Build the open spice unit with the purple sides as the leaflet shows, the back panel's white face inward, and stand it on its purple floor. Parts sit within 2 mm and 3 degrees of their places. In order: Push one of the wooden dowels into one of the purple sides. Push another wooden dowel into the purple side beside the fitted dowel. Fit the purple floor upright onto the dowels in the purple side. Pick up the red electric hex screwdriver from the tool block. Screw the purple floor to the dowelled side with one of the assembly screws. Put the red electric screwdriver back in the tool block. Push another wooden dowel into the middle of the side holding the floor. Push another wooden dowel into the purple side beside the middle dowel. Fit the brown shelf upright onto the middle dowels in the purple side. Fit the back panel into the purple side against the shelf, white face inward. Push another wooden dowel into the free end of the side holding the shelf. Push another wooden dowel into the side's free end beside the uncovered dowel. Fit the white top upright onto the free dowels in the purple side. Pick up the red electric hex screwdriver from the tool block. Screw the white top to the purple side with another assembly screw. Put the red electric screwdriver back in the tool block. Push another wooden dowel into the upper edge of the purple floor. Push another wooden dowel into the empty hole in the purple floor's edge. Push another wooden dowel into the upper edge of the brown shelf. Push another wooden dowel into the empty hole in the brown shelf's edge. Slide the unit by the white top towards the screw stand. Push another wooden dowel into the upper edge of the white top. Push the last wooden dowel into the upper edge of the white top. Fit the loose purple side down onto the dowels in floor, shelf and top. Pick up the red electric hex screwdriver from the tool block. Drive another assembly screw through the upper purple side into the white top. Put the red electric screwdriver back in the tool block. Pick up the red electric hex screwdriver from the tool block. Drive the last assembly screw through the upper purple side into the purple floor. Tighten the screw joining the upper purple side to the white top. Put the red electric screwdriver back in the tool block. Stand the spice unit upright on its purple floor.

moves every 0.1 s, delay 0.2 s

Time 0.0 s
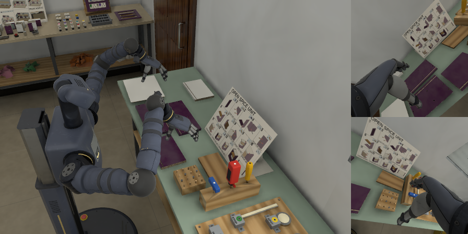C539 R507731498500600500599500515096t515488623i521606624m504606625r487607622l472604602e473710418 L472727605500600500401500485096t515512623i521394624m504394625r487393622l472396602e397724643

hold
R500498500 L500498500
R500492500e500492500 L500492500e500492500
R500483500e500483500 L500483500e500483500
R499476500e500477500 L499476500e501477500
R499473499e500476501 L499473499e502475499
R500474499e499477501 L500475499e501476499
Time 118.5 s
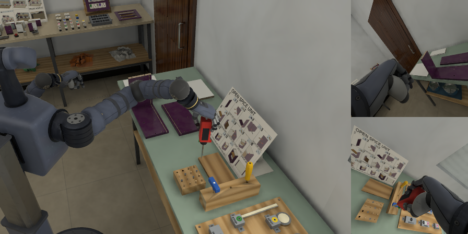C539 R528709489500600500598500522027t514526623i524562624m501575626r486573622l472567609e459696533 L381729590534588534459546422000t521456580i517452624m506457574r490460566l478461560e295753560

R482527504499482500500e497510502 Le500500500
R483526504499482500500e496501502
R482526504500481500500e496491503
R482525504500481500500e495482504
R481526504500482500500t506544478e496480502
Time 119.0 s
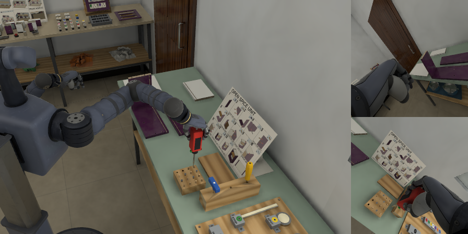C539 R518725491500600500585500553027t514526623i523562624m501575626r486573622l472567609e456698535 L381729590534588534459546422000t521456580i517452624m506457574r490460566l478461560e294753559

R483526504500482500500e498479501
R484528503500483500500l500498500e501481498
R486528503500485500500e503482496
R490526502500490500500e504485495
R496520500t504544478l501501500e503488497
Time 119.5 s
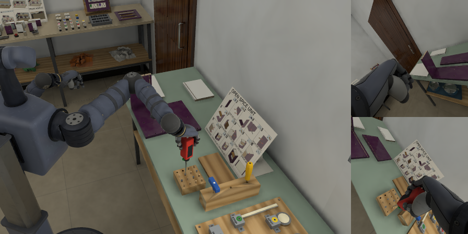C539 R509740493500600500562500578027t515526623i523562624m501574626r486572622l472566609e455688536 L380729590535588534459546422000t521456580i517452624m506457574r490460566l478461560e294753560

R498511500e501494499
Re500496499
hold
Rr503488496l500499500
hold
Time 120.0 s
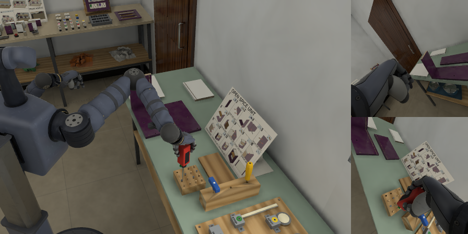C539 R507749494500600500555500584027t516526623i523562624m501574626r486572622l472566609e456683534 L381729590535588534459546422000t521456580i517452624m506457574r490460566l478461560e294753560

R500499500
Rr502489497l500501500
hold
hold
R496500502
R493501504
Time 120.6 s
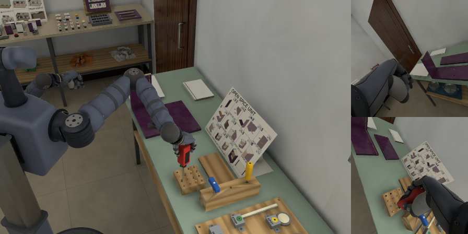C539 R507749494500600500555500584027t516526623i523562624m501574626r487571621l472566609e456683534 L381729590535588534459546422000t521456580i517452624m506457574r490460566l478461560e295753560

R494501503
R498501501
hold
R500500499
R500500500
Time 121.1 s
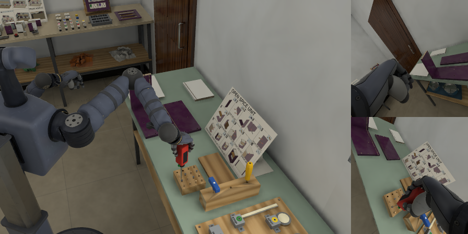C539 R505750495500600500555500584027t516526623i523562624m501574626r487571621l472566609e455683536 L380729590535588534459546422000t521456580i517452624m506457574r490460566l478461560e295753560

R499500500
R499500500
hold
R500500500
R500500500
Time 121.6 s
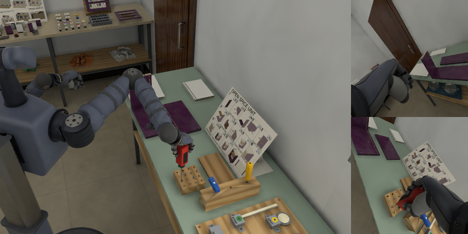C539 R505751495500600500555500584027t516526623i523562624m501574626r487571621l472566609e455684536 L380729590535588534459546422000t521456580i517452624m506457574r490460566l478461560e295753560

R499501500
R499502500
R499502500
R500502499
R500503499t503544478r502488496l501499500
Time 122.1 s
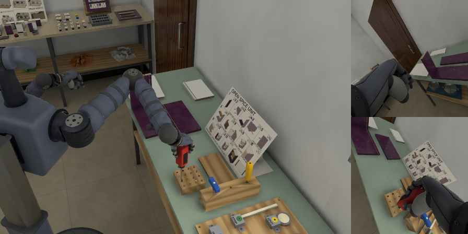C539 R505752495500600500555500584027t516526623i523562624m501574626r487571621l472566609e455684536 L380729590535588534459546422000t521456580i517452624m506457574r490460566l478461560e295753560

R500504500
R501504500
R502504500
R503504500
hold
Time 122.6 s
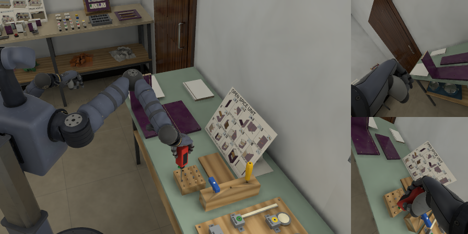C539 R505753495500600501555499584027t516526623i523562624m501574626r487571621l473566609e455685536 L380729589535588534459546422000t521456580i517452624m506457574r490460566l478461560e294753560

R501504499
R500504499
R499504499
R498504499
R498504499
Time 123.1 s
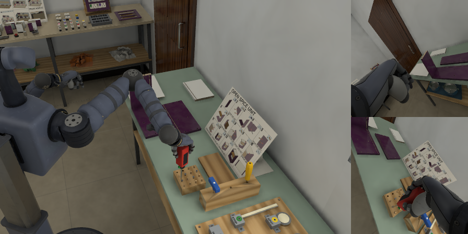C539 R505753495500600500555500584027t516526623i523562624m501574626r487571621l473566609e455685535 L380729589535588534459546422000t521456580i517452624m506457574r490460566l478461560e294753560

hold
hold
Rt502544478l499500500
R502505499
hold
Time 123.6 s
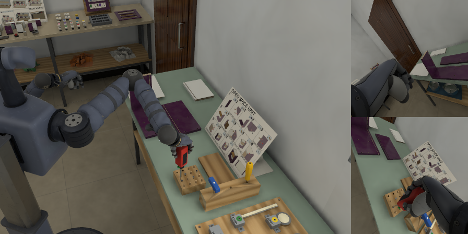C539 R504753495500600501555499584027t515526623i523562624m501574626r487571621l473566609e455685536 L380729590535588534459546422000t521456580i517452624m506457574r490460566l478461560e295753560

R502501499r503489496l501501500
R501496499
R501490500
R500484500r502489497l500499500
R498480500
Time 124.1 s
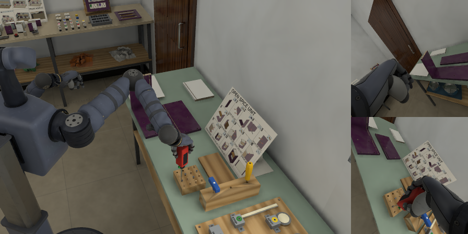C539 R505752495500600500555500584027t515526623i523562624m501574626r488572621l472567609e455685536 L381729590534588534459546422000t521456580i517452624m506457574r490460566l478461560e295753560

R498478500
R499479500
R501480500
R501480500e497487499
R499481500
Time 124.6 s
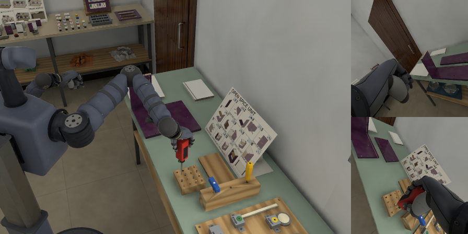C539 R505742495500600500555500584027t515526623i523562624m501574626r488572621l472566609e453680536 L380729590535588534459546422000t521456580i517452624m506457574r490460566l478461560e295753560

R499487500
R499495500
hold
hold
hold
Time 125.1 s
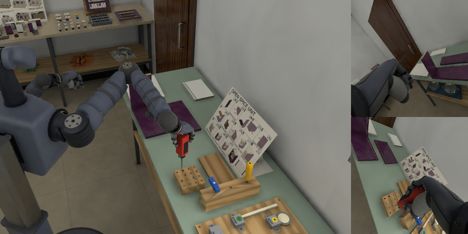C539 R505736495500600500555500584027t515526623i523562624m501574626r488572621l472566609e452676536 L380729590535588534459546422000t521456580i517452624m506457574r490460566l478461560e294753560

R499508499
R499516500
R500520500
R500520500
R500520500
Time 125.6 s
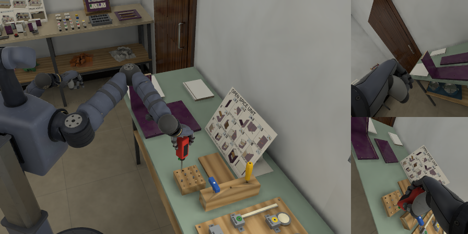C539 R505739495500600500555500584027t515526623i523562624m501574626r488572621l472566609e453678536 L380729589535588534459546422000t521456580i517452624m506457574r490460566l478461560e294753560

R499518500
R499511500
hold
hold
hold
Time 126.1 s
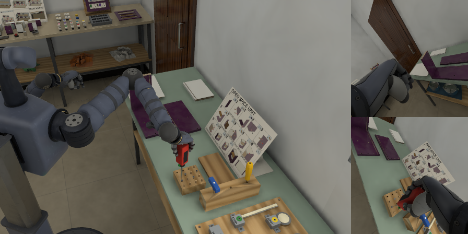C539 R505750495500600500555500584027t515526623i523562624m501574626r488572621l472566609e454684536 L381729590534588534459546422000t521456580i517452624m506457574r490460566l478461560e294753560

hold
hold
R499498500
hold
hold
R500498500
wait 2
R499500500
R499502500
R499504500
R500504500t504544478
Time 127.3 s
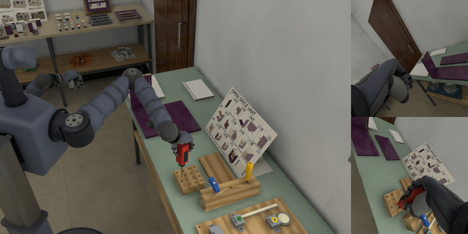C539 R505749495500600500555500584027t515526623i523562624m501574626r488572621l472566609e454684536 L381729590535588534459546422000t521456580i517452624m506457574r490460566l478461560e294753560

R500503500
R500502499
R499502499
R499503500
R499503500e500499500
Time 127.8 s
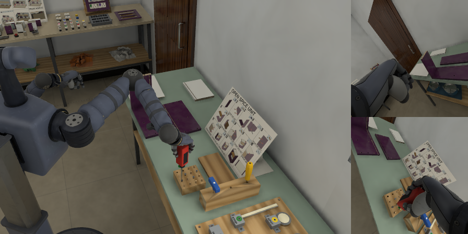C539 R505752495500600500555500584027t515526623i523562624m501574626r488572621l472566609e455685536 L381729590535588534459546422000t521456580i517452624m506457574r490460566l478461560e294753560

R500503500e501499499
R501504500e502501498
R502504500
R503504499
R503504499
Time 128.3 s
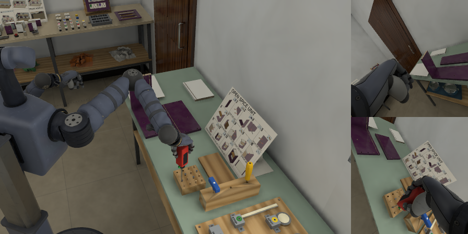C539 R505753495500600501555499584027t515526623i523562624m501574626r488572621l472566609e455685536 L380729590535588534459546422000t521456580i517452624m506457574r490460566l478461560e294753560

hold
R499504499
R498504499
R498504499
R497504499
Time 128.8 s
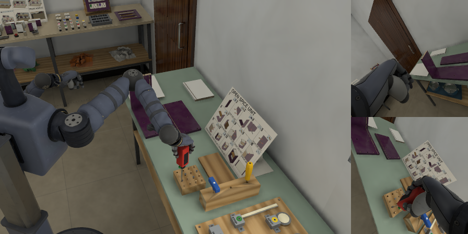C539 R505753495500600500555500584027t515526623i523562624m501574626r488572621l472566609e455685535 L380729589535588534459546422000t521456580i517452624m506457574r490460566l478461560e294753560

hold
R500504500
R502504500
R503504500
hold
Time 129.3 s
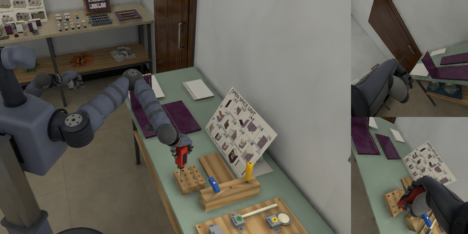C539 R504753495500600500555500584027t515526623i523562624m501574626r488572621l472566609e455685536 L380729589535588534459546422000t521456580i517452624m506457574r490460566l478461560e294753560

R502501499
R502495499
R502489499
R500484500
R498481500
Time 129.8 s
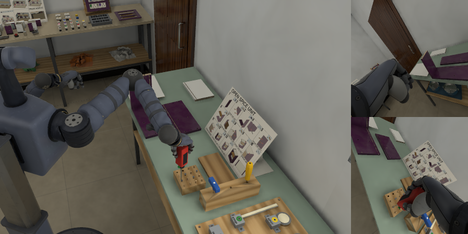C539 R505752495500600500555500584027t515526623i523562624m501574626r488572621l472566609e455685536 L380729590535588534459546422000t521456580i517452624m506457574r490460566l478461560e294753560

R498479500
R499479500
R500480500
R500480500e496486499
R500481500
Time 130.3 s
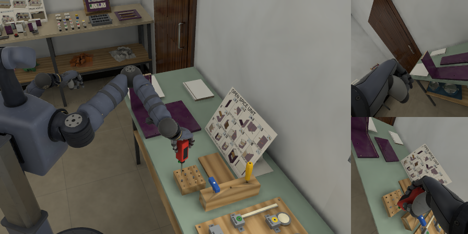C539 R505744495500600500555500584027t515526623i523562624m501574626r488572621l472566609e453680536 L380729590535588534459546422000t521456580i517452624m506457574r490460566l478461560e294753560

R499487500
hold
hold
R500499500
hold
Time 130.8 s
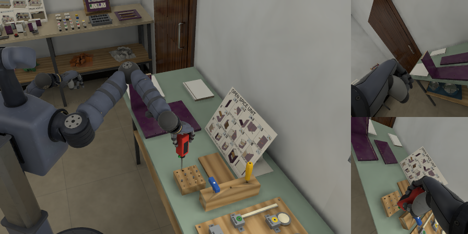C539 R505736495500600500555500584027t515526623i523562624m501574626r488572621l472566609e452676536 L380729590535588534459546422000t521456580i517452624m506457574r490460566l478461560e294753560

hold
R499507500
R500516500
R500521499
R500521499
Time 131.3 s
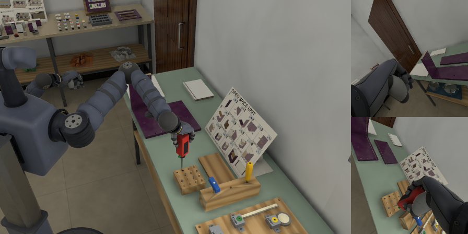C539 R505737495500600500555500584027t515526623i523562624m501574626r488572621l472566609e452676536 L380729589535588534459546422000t521456580i517452624m506457574r490460566l478461560e294753560

R499520500
R499518500
R499510500
hold
hold
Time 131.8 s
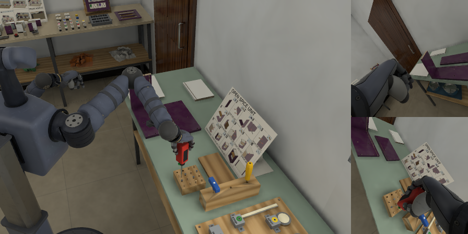C539 R505748495500600500555500584027t515526623i523562624m501574626r488572621l472566609e454683536 L381729590535588534459546422000t521456580i517452624m506457574r490460566l478461560e294753560

hold
R499500500
R498502501
R498502501
R499502501
R499502500
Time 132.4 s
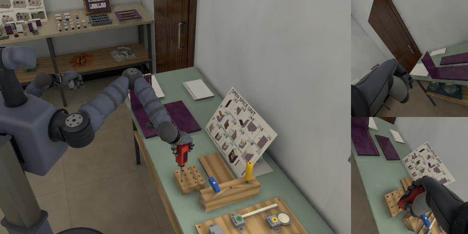C539 R504750495500600500555500584027t515526623i523562624m501574626r488572621l472566609e454684536 L381729590535588534459546422000t521456580i517452624m506457574r490460566l478461560e294753560

R500502500
R500501500
R499501500
R499502500
R500503500
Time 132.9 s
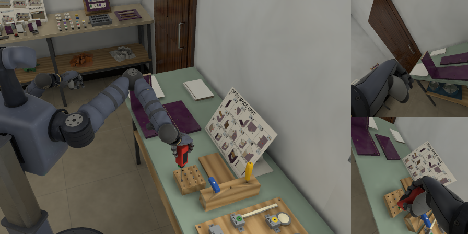C539 R504752496500600500555500584027t515526623i523562624m501574626r488572621l472566609e454684536 L381729590535588534459546422000t521456580i517452624m506457574r490460566l478461560e294753560

R500503499
R500504499
hold
R502505499
R503505500
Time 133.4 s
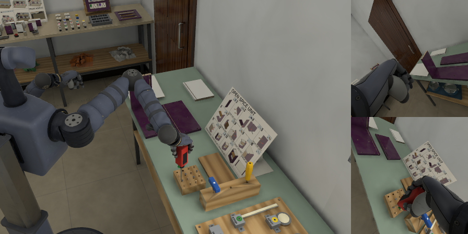C539 R504753496500600501555499584027t515526623i523562624m501574626r488572621l472566609e454685536 L380729589535588534459546422000t521456580i517452624m506457574r490460566l478461560e294753560

R503504500
R501504499
hold
R498505498
R497505498
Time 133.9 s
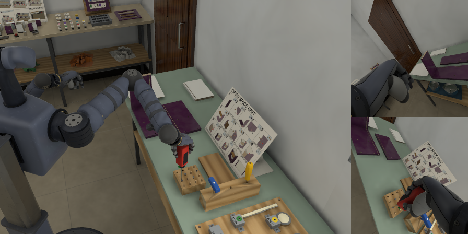C539 R505753496500600501555499584027t515526623i523562624m501574626r488572621l472566609e455685536 L380729589535588534459546422000t521456580i517452624m506457574r490460566l478461560e294753560

R497504498
R498504499
R500505499t504543479l500501500
R502505499
R502505499
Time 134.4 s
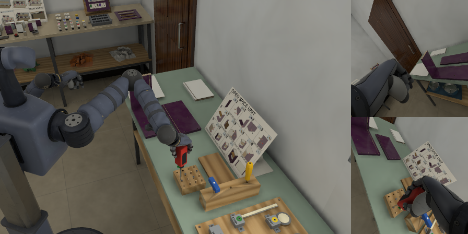C539 R504753496501600501555499584027t515526623i523562624m501574626r488572621l472566609e454685536 L380729590535588534459546422000t521456580i517452624m506457574r490460566l478461560e294753560

R502505499499500501500l501499500
R501501499
R501496499e499495500
R501490499e499490499
R500484500e498490499
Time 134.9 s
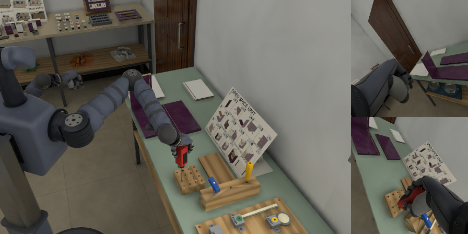C539 R504752496500600500555500584027t515526623i523562624m501574626r488572621l473566610e454685536 L380729590535588534459546422000t521456580i517452624m506457574r490460566l478461560e294753560

R498480500
R498479500
R499479500
R500480500
R500480500
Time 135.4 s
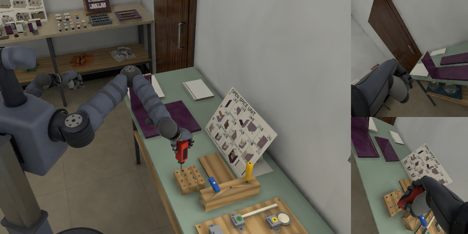C539 R504744495500600500555500584027t515526623i523562624m501574626r488572621l473566610e453681536 L380729590535588534459546422000t521456580i517452624m506457574r490460566l478461560e295753560

R499481500
R499487500
hold
hold
hold
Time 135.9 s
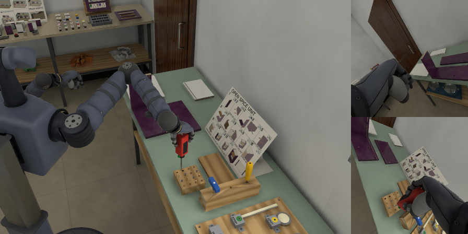C539 R504736496500600500555500584027t515526623i523562624m501574626r488572621l473566610e451676536 L380729590535588534459546422000t521456580i517452624m506457574r490460566l478461560e294753560

hold
hold
hold
Rl499500500
hold
hold
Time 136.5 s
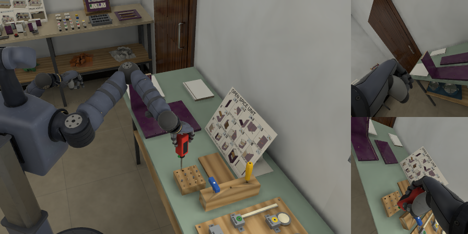C539 R504736496500600500555500584027t515526623i523562624m501574626r488572621l473566610e451676536 L380729590535588534459546422000t521456580i517452624m506457574r490460566l478461560e294753560

R500508499l501501500
R500517499
R500520500
R500519500l500499499
R499519500
R499518500e504507498
